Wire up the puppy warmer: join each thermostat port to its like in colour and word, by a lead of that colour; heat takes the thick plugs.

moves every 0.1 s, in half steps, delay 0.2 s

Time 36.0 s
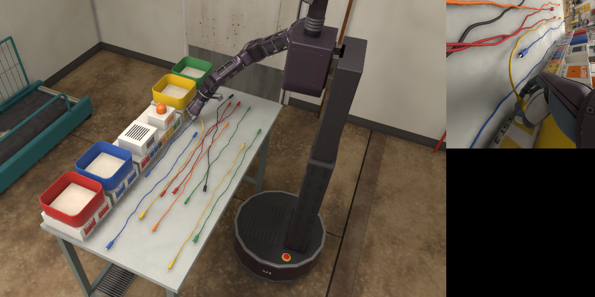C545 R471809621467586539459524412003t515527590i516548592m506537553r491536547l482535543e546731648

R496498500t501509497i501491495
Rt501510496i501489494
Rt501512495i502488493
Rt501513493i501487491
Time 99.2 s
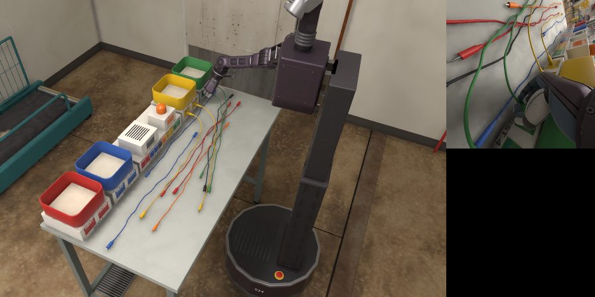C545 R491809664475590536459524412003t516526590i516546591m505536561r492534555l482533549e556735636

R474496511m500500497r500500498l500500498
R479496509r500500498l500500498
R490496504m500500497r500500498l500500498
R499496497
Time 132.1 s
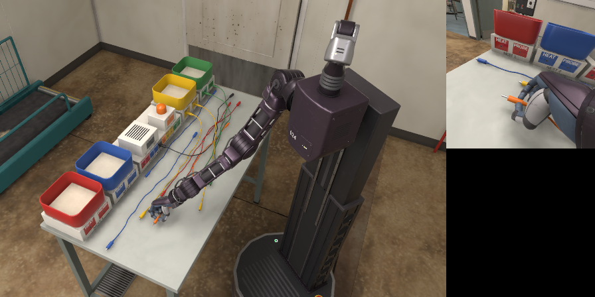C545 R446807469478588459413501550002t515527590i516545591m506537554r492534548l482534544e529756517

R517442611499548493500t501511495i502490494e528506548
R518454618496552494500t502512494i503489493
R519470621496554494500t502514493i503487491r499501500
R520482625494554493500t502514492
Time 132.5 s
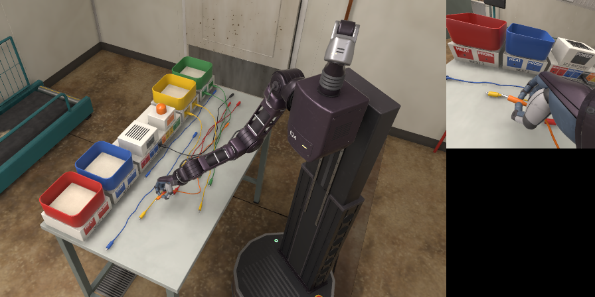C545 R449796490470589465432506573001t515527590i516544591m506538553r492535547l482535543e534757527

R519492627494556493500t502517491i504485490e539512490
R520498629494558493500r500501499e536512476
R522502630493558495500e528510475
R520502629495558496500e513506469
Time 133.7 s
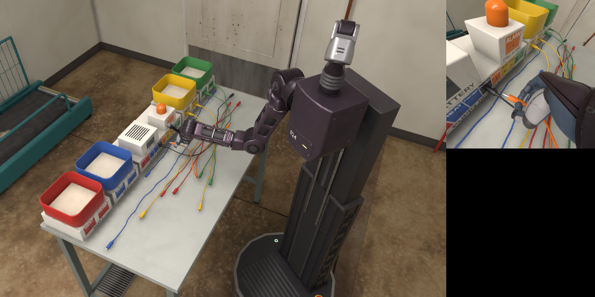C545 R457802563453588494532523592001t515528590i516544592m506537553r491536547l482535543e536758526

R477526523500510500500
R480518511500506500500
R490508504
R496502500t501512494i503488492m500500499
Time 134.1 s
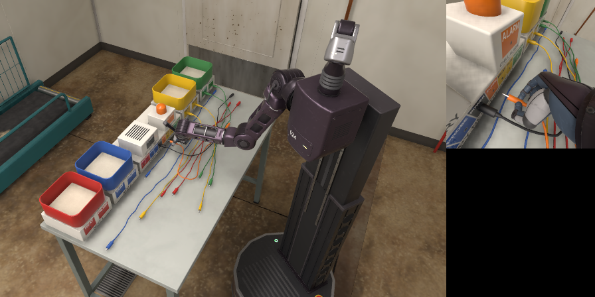C545 R453808569453588498540524588001t515528590i516544592m506537553r491536547l482535543e529755528

Rt500507497i502492496l500501500
hold
hold
hold
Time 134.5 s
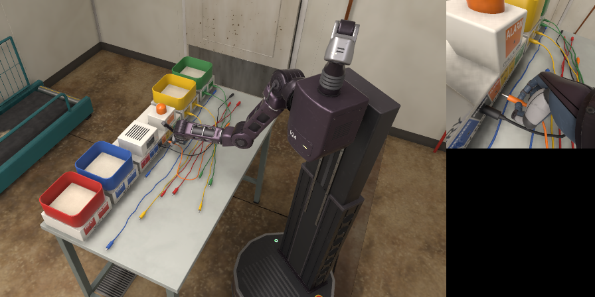C545 R452809569453588498541524588001t514527590i516544592m506537552r491536547l482535543e527754528

R497502501499500497500
R494504504
R491502507
R491500505
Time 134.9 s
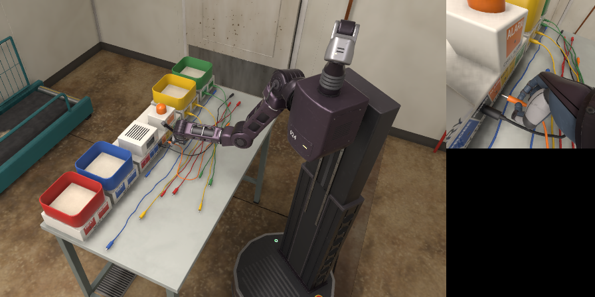C545 R451809570454589498541524588001t514527591i516544592m506537552r491536547l482536543e526754528

R492498503500498500500
R492498503
R492498503
R492498503
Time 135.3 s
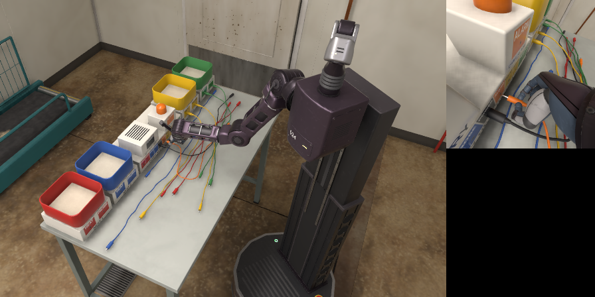C545 R450810571454589497541524588001t514527591i516544592m506537552r491536547l482536543e524752529

hold
hold
R498498499
hold
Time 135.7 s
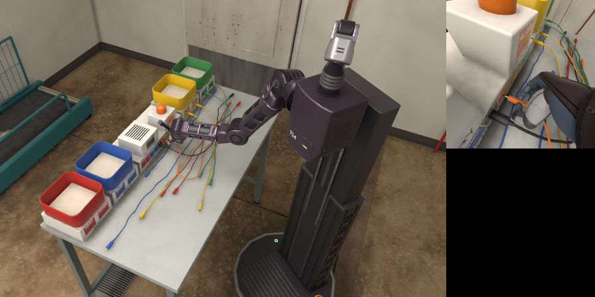C545 R449810571454589497541524588001t514527590i516544592m506537552r491536547l482536543e523752530

hold
R492496499499500497500t502512494i503489493m500500501
R487496501497500497500t502515492i503486490
R481496503t503517490i504484488
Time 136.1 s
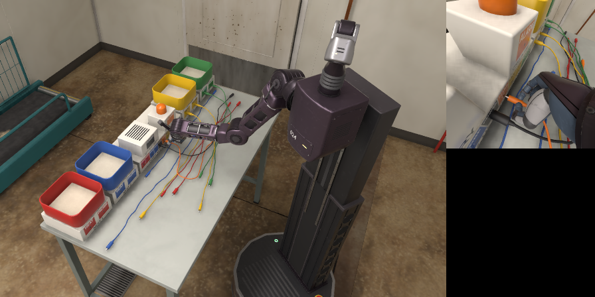C545 R448809571454589497541524588001t514527590i516544592m506537552r491536547l482536543e522751530

R481498503t503519488i504482486
R479496504t504520487i505481484
R477496503t504521486i505480483
R481496503t504521487
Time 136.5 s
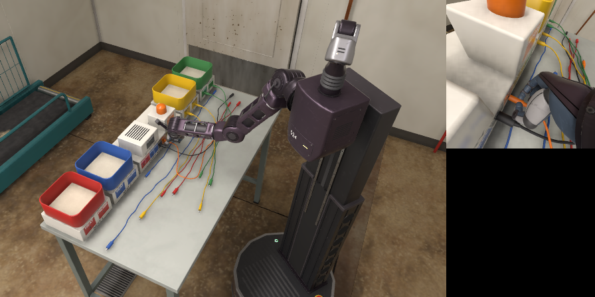C545 R446809572455589496541524588000t514528590i516545592m506537553r491536547l482536543e518749531

hold
R490496502
R495498502
hold
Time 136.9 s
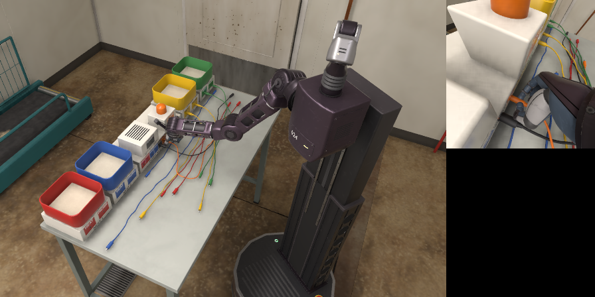C545 R445809572456590496541524588000t512529590i516545592m506537553r491536547l482536543e517748531

R495498502
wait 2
R501498498
R503498497
R506498496
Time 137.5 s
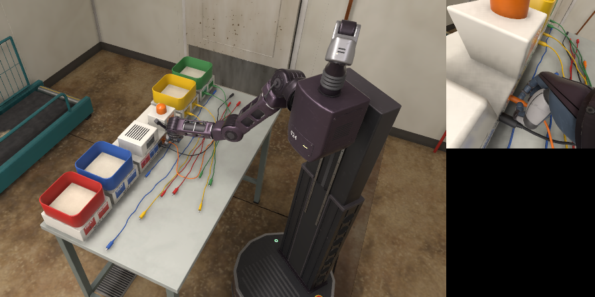C545 R445809572455589496541524588000t513529590i516545592m506537553r491536547l482536543e518749531

hold
R503498497t503519488i504481485m500500499
Rt502515491i503485489m500501499
Rt501510495i502489493l500500499
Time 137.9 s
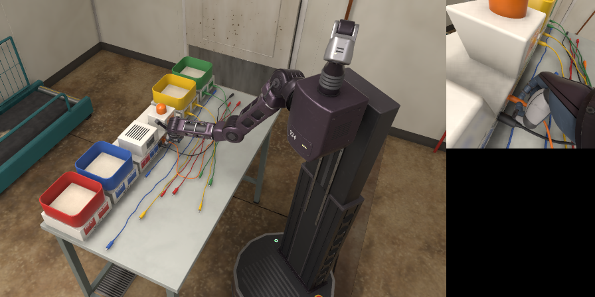C545 R446809572455589496541524588000t514529590i516545592m506538552r491536547l482536543e519749530

Rt501505498i501494497
Rt500501500i500499500m500499501l500500501
R501500498t500498500i499502500l500500501
Rt500496499i499504499
Rt500491499i499512498m500499502r500500501l501499502
Rt499489500i498515498m500500505r500498505
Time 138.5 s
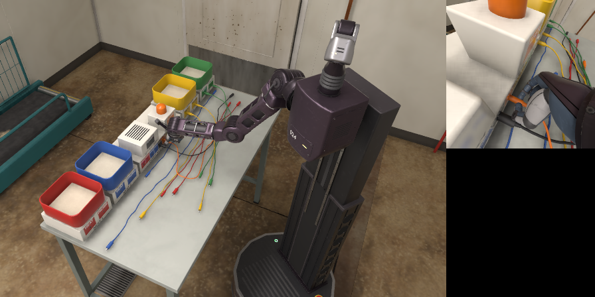C545 R446809572455589496541525588004t514526590i515547593m506537553r491536547l481536543e519749530

Rt500496501i499509500m500500505r500499504l500499503
Rm499500505r500499505l501498503
R503494499m499500505r500499504l501498503
R506488496t500501500i500499500r500499504l501499503
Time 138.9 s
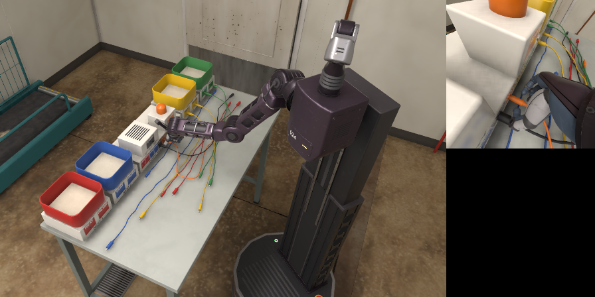C545 R446809572455589496541525588018t514518591i514560592m506537559r491535551l482534546e519749530

R509478489500496500500m500500502r500500502l500500502
R513468475503492499500r500500501
R512462451504482500500r500500501l500500501
R507462425506470500500e541528458
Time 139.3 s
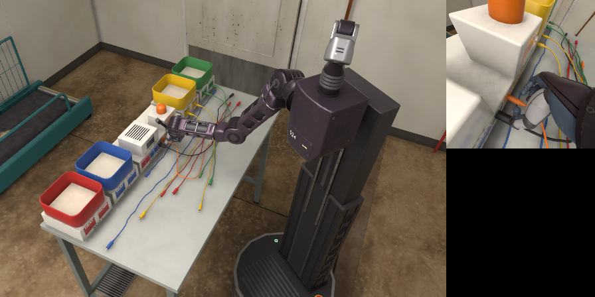C545 R447806570456589495539524589016t514519591i514559592m505537562r492534555l482533549e522751529

R501468403506458500500e541526452
R494474389508452501500
R485480384507448503500e533514477
R477486382507446503500e524508488
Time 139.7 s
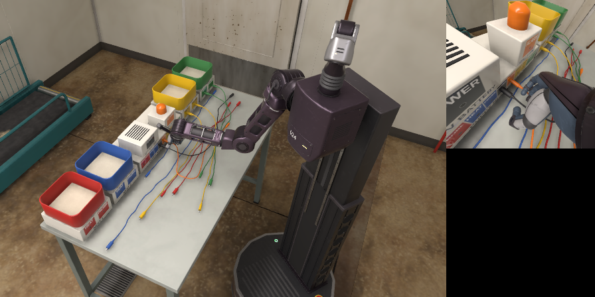C545 R447799553457590488515520597016t514519591i514559592m505537562r492534556l482533550e530756521

R471492386509444504500
R466496389508444506500
R464498388507444505500
R467498387506444507500e488496502
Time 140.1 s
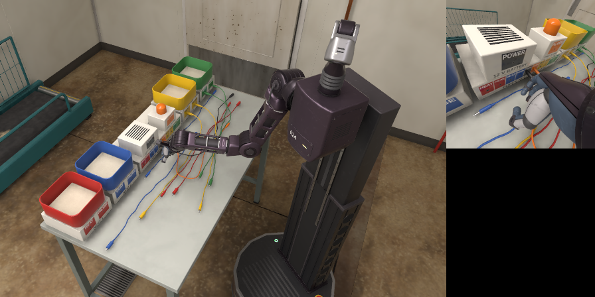C545 R442797530461590479478514597016t514519591i514559592m505537562r492534556l482533550e533758518

R471500386506446507500e483494521
R475502388505446509500e481492520
R478508391503448508500
R479514398501450507500
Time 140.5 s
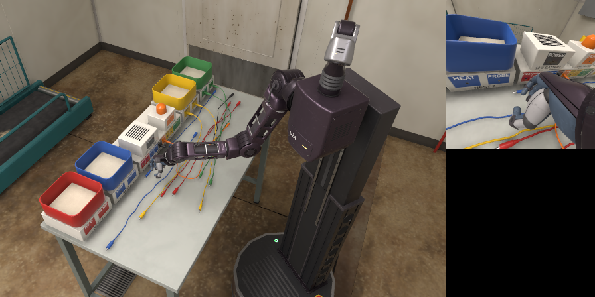C545 R436798507467590470444508583016t514519591i514559592m505537562r492534556l482533550e530757519

R482526408502456505500
R483534415501460507500
R486538425501466507500
R487538432500468506500
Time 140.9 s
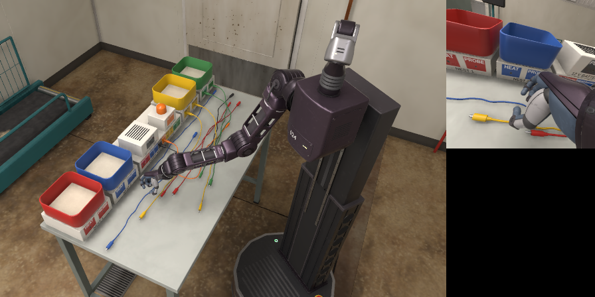C545 R433802488474589462421503561016t514519591i514559592m505537562r492534556l482533550e526755516

R490530446500474504500
R494522461501482503500
R497512477499490502500
R500504489
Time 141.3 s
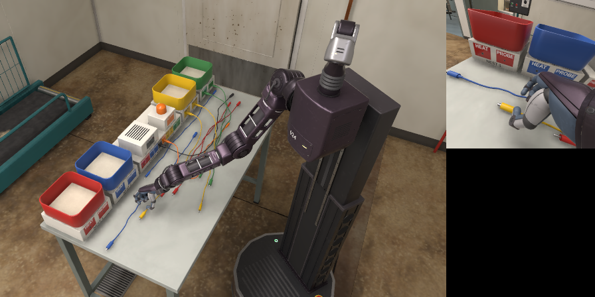C545 R431809477479589459411500546016t514519591i514559592m505537562r492534556l482533550e521752511

R501498498500498500500
hold
hold
R501516498t501505500i501495500
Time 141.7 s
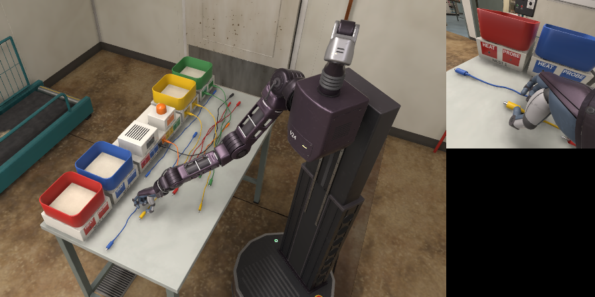C545 R430809476480588458410500544016t514519591i514559592m505537562r492534556l482533550e520751511

R502530496500498500500
R503538497i501495500
R503532499t500502500i500495500
R503520499i500495500
